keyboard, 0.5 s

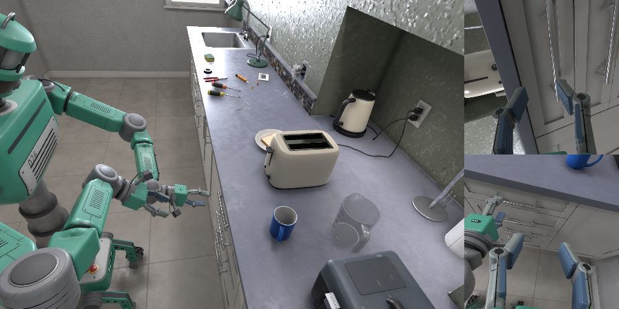R -163 703 541, 76 64 14, 19 0 -98, 50. L -43 840 696, 94 31 17, -29 95 -13, 42. Base. Camera 1701, 5 65 76, 100 -8 0

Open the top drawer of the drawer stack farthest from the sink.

L> d23 f12 w6 i1 e1 j15
